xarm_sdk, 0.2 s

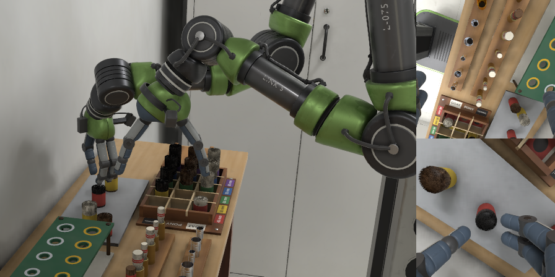R 548 -75 87, 0 0 -100, -69 72 0, 33, tips 0 -26 145, 12 25 146, -12 25 147. L 360 162 223, 0 0 -100, 96 26 0, 126, tips 0 75 145, 12 -74 147, -12 -74 147. Base. Camera 160 1187 675, 11 -93 -36, -99 -14 5
right.set_servo_cartesian([548.3, -75.3, 87.4, -179.9, 0.1, -136.0])
right.set_gripper_position(225)
right.move_thumb(0.0, -25.6, 145.2)
right.move_index(11.5, 25.1, 146.1)
right.move_middle(-11.5, 24.6, 146.6)
left.set_servo_cartesian([360.2, 161.8, 222.5, -179.8, 0.0, 105.2])
left.set_gripper_position(850)
left.move_thumb(0.0, 75.2, 145.4)
left.move_index(11.5, -74.1, 146.5)
left.move_middle(-11.5, -74.1, 146.5)
base.move(0.0, 0.0, 0.0)

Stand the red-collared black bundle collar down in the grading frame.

right.set_servo_cartesian([548.1, -75.1, 83.1, -179.9, 0.2, -136.0])
right.set_gripper_position(226)
right.move_thumb(0.0, -25.6, 145.3)
right.move_index(11.5, 25.3, 146.1)
right.move_middle(-11.5, 24.9, 146.7)
left.set_servo_cartesian([360.4, 161.8, 222.5, -179.8, -0.1, 105.2])
